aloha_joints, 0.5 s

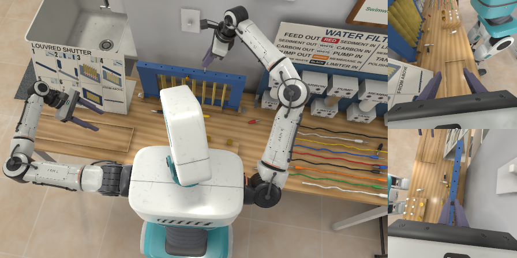R joints 127 14 -114 60 -39 83 136, 540 -34 1113, 3 33 -94, 100 -10 -1, 12. L joints 13 87 -14 88 128 -94 -95, 358 406 913, -6 -66 -75, -100 9 0, 70. Torso joints 303. Base. Camera -210 -33 2106, 42 2 -91, 6 -100 0
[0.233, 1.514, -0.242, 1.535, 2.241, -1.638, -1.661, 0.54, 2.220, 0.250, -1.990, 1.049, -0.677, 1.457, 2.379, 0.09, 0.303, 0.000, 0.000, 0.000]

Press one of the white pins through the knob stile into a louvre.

[0.233, 1.514, -0.242, 1.535, 2.241, -1.638, -1.661, 0.54, 2.211, 0.259, -1.995, 1.074, -0.684, 1.435, 2.383, 0.00, 0.303, 0.000, 0.000, 0.000]
